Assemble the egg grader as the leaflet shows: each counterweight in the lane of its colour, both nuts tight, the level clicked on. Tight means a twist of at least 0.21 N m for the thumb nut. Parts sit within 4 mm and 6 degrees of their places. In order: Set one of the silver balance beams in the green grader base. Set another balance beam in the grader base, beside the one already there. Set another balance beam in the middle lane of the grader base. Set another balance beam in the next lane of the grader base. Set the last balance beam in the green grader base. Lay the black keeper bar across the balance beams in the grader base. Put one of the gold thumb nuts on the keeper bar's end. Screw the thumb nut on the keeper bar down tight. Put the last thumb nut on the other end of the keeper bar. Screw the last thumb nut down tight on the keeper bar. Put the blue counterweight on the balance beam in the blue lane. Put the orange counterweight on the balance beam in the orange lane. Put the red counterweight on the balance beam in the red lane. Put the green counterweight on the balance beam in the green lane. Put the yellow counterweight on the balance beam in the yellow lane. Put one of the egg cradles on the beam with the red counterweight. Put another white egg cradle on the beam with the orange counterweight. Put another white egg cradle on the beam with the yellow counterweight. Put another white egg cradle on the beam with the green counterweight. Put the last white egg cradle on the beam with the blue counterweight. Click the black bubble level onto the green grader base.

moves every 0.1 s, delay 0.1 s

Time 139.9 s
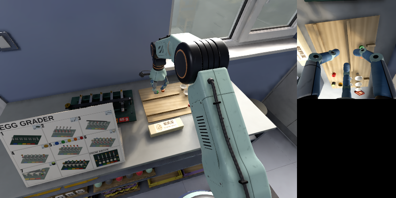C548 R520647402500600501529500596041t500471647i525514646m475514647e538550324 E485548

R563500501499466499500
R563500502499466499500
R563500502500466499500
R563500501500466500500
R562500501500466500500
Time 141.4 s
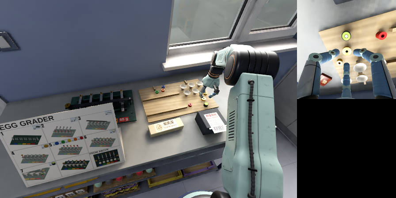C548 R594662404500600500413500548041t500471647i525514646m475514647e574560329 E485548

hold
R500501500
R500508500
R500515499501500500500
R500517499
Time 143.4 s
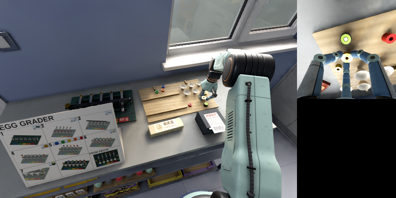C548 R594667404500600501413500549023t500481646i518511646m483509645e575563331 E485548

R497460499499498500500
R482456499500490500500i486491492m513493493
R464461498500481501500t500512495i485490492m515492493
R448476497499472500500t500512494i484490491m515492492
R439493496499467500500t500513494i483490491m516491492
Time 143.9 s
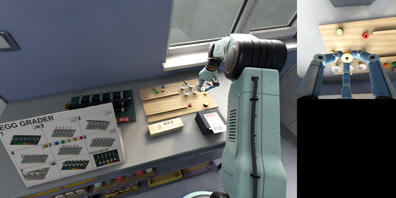C548 R583647403500600501405499530023t500481646i518510645m483509645e569551325 E485548

R435500496500464500500
R435500496500464501500
R434500495499464501500
R435500495500464500500
R434500496500464500500
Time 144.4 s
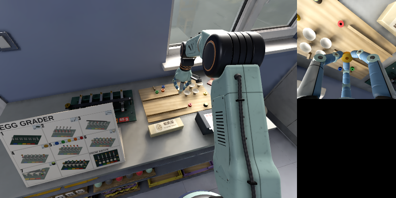C548 R548647400500600500407500464023t500482646i518510645m483509645e553546323 E485548

R433500496500464501500t500512494i484490491m515493492
R435500495499464501500
R436499495500464501500
R435500496500464501500
R433500496500464500500
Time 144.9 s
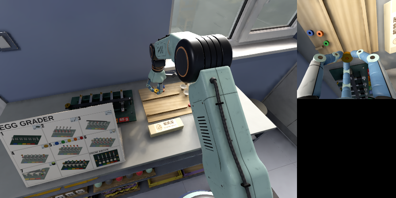C548 R512647397500600500451500413023t500482646i518510645m484510645e536547322 E485548

R435500496500465500500t500513494i483490491m516491492
R438501495500466501500
R446503496500470501500
R458506497500477501500
R474511498500486501500
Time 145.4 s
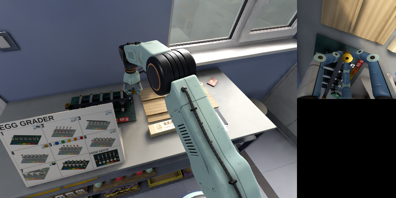C548 R480648395500600500511500401022t500482646i518510645m484509646e520557322 E485548

R490514500500494501500t500512494i484490491m515492492
R498510500
hold
R500500500
hold
hold
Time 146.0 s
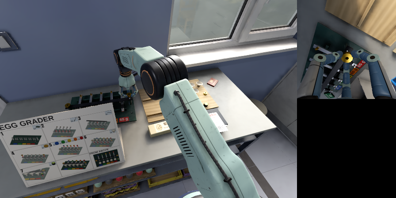C548 R475652395499600499520500402023t500482646i518510645m484509646e516562323 E485548

R501502500
R501504500t500511495i485491492m514493493
R501506500
R501506500
R501505500
R500505500
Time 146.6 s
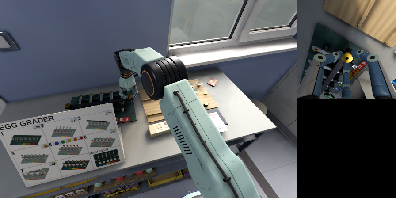C548 R475654395499600499520500402023t500482646i518510645m484510646e516563324 E485548

R500504500
hold
hold
R500501500500523500500t500512495i483489491m516492492
R500501500500546500500t500513494i482489490m517491491
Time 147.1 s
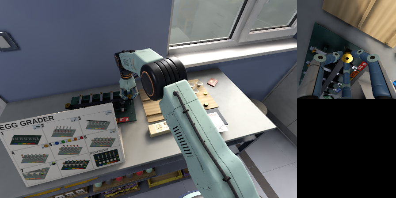C548 R475656395499600499519500402023t500482646i518511646m483510646e515564324 E485548

R501500500500554499500i481489489m517491490
R501500500500554499500
R500501500500554500500
R500500500500554500500
R500500500500554500500
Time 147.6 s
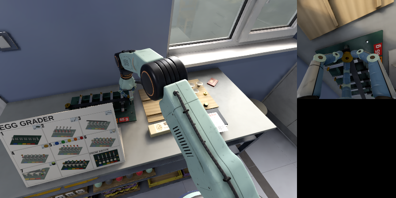C548 R475656394500600500432500427022t500482646i518510645m484510645e516563324 E485548

R500501499500555500500
R500500499500554500500
R500500500500555500500
R499501500500555500500
R499500500500554500500
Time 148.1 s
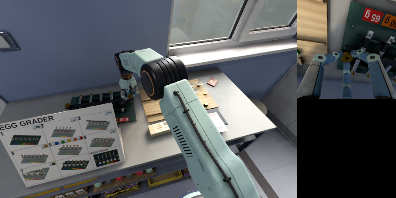C548 R476656394500600500402500520022t500482646i518510645m484510645e515563323 E485548

R499500500500554500500
R499501500501555500500
R499500500501555500500
R498500501500554500500t501514493i480491489m516491491
R498501501500555500500
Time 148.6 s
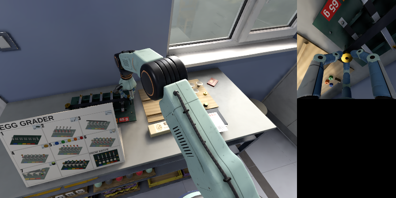C548 R476656394501600500466500594022t500481646i518510645m484509645e515563323 E485548

R499500501501555500500
R499500501501555500500
R499500502501554500500
R499500502501554500500
R500500502501555500500t501514493i482490490m518492491
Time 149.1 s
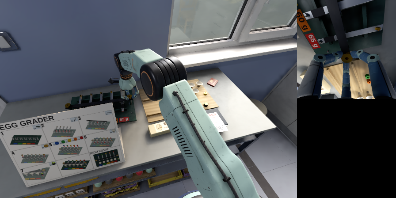C548 R476656394501600500562500578022t500481646i517510645m483509645e515563324 E485548

R500500502501555500500
R500500502501554500500
R500501502501555500500
R501501502500556500500
R501500502500554500500
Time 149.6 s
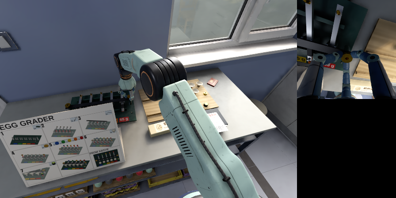C548 R475656394501600500599499487022t500482645i517511645m483509646e515564324 E485548

R501500501501550500500
R501500501501532500500
R501500501500512500500
Ri483488490m518492490
hold
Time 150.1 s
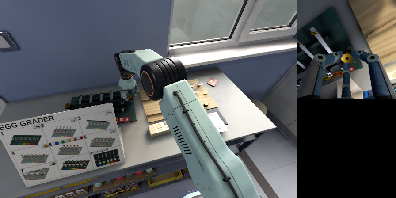C548 R475656394500600499568500426022t500482645i517511645m483509646e515564324 E485548

R501501501500496500500t500510496i487491493m514494493
R501501501500476500500t500503499i495497498m505498498
R501500501500456500500t500499500i501501500m499501500
R501501501500446500500t500497500i503501500m498502500
R501501501500444500500t500497500i503501500m498502500
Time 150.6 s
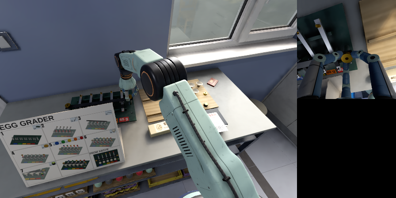C548 R475656394500600499588500452025t500481646i517512645m481509646e515564324 E485548

R501501500500444500500
R500500500500444500500i501500500
R499500500500444500500
R500500500500445500500t500500499i499500500
R500500500500445500500t500499500i499500500m500501500
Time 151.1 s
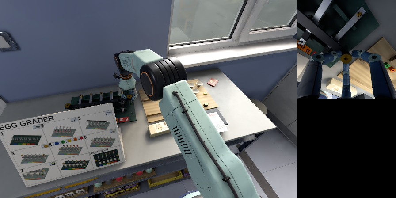C548 R476656394501600500585499552030t500477646i520512645m479511646e515564324 E485548

R500499500500445500500t500498500i501500500m499501500
R500499500499445500500
R500500500499445500500
R500501500500445500500t500499501i501501501
R500500500500445500500i501501501m499501501
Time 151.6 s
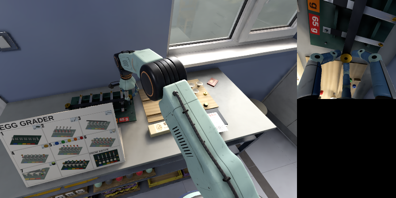C548 R475656394501600500499500600033t500476646i521512645m478512646e515563324 E485548

R500499500500445500500i501501501
R500500500499445500500t500499500
R500500500499445500500i501500500
R500501500500444500500
R500500500500445500500
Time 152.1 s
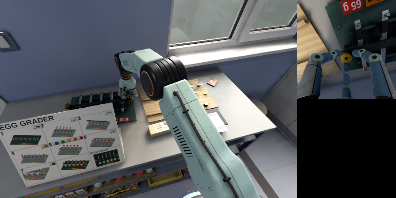C548 R475656394500600500414500550036t500474647i522513646m477513647e515563324 E485548

R500500500500446500500
R500500500500446500500
R500500500500445500500
R500500500500445500500
R500500500500445500500
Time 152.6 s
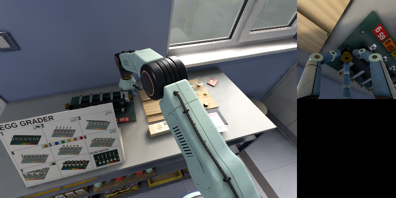C548 R475656394499600500413500452036t500474647i522513646m477513647e516563324 E485548

R500500500500445500500
R500500500500445500500t500505500i496498500m505497500
R500500500500445500500
R500500500500449500500t500505500i496498500m505497499
R500500500500468500500t500505500i496497500m505497499
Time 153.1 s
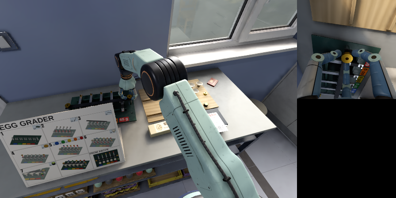C548 R475656394499600500497500400030t500477647i520512646m480511647e515563324 E485548

R500500500500488500500t500505500i496497500m501500500
Rt500502499i498498499m504499499
Rt500507496i491494495m511495495
R500500500500504500500t500511494i486491492m516492491
R500500500500523500500
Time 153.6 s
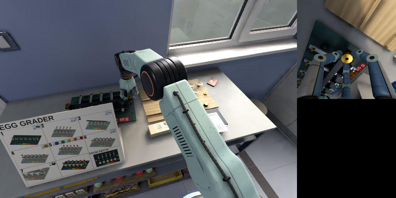C548 R475656394500600500526500403025t500480647i518511647m482509647e515564324 E485548

R501499500500544500500m515493493
R501499500500554500500t500511495i485492492m515492492
R500499500500555500500t500513494i483491491m517491491
R500499499500555500500t500514493i481490489m519490489
R500499499500555500500t500515493i480490489
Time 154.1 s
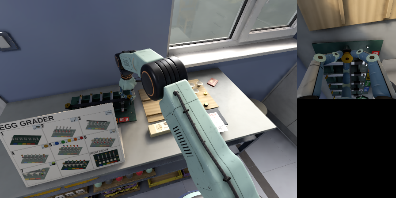C548 R476657394499600500453499412023t500481646i518510646m483509646e516563324 E485548

R500499499500555500500
R500499499500555500500
R500499500500555500500
R499499500500555500500
R499499500500556500500
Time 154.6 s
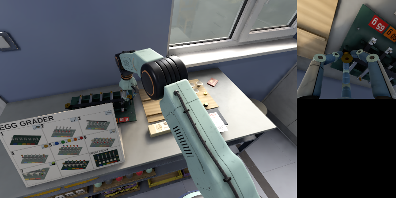C548 R476657394499600500400499495022t500481646i518510646m483508646e516563323 E485548

R499499500500555500500
R499499500500555500500
R499499500500555500500
R499499501500556500500
R499499501501556500500
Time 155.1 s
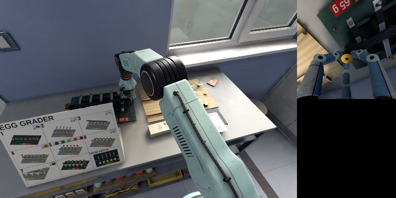C548 R476657394500600500445500583022t500481646i517510646m483508646e515563324 E485548

R499499501501556500500
R499499501500555500500
R499499501500554500500m520492490
R500499502501555500500
R500499502501555500500
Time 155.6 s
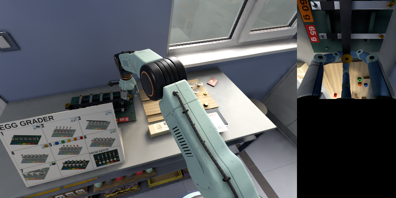C548 R476657394501600500544500590022t500481646i517510646m483508646e515563324 E485548

R500499502501555500500
R500500502500555500500
R500499501500556500500
R501499501501555500500i481489489m521492489
R501500501501555500500
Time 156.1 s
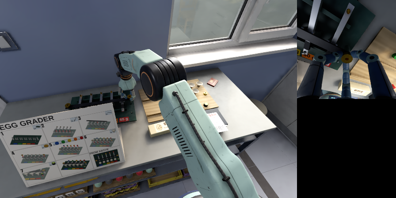C548 R475657394500600499600500508022t500481646i517510646m483508646e515564324 E485548

R501499501500556500500
R501499501500551500500
R501500501500532500500
R501499500500512500500
hold
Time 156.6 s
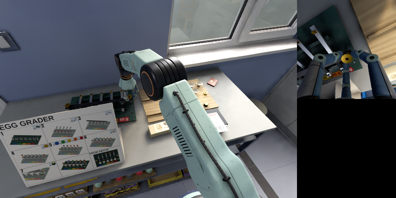C548 R475657394499600499569500428022t500482646i517510646m483509646e515564324 E485548

hold
R501499500500477499500t500511495i485492492m516494492
R501499500500454500500t500504499i495497498m506498498
R501500500500444500500t500499500i501500500m500501500
R501500500500443500500t500497500i503501500m498502500
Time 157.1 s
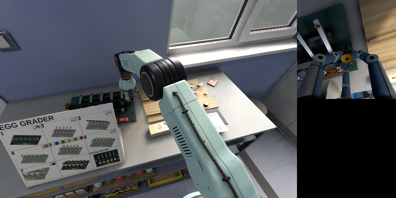C548 R475657394500600499587500451023t500481646i517511646m482508646e515564324 E485548

R501500500500443500500t500496500i504502500m497503500
R500500501500444500500
R500500501500444500500t500498500i502500500
R500500500500446500500t500498500i501500500m499502500
R500500499499445500500
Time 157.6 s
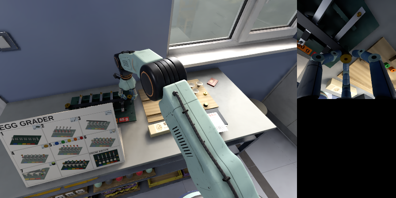C548 R476657394501600500586499552032t500476647i521513646m479511647e515564324 E485548

R500500499499445500500
R500500500500444500500i501500500
R500500500500445500500
R500500500500446500500
R500500500499445500500
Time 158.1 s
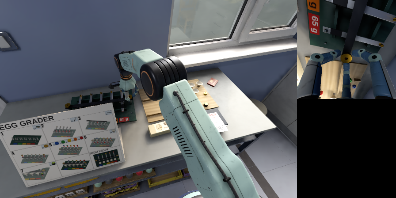C548 R476657394501600501499499600034t500475647i522512646m478512647e515563323 E485548

R500500500499445500500
R500500500500445500500
R500500500500445500500
R500500500500445500500
R500500500500446500500
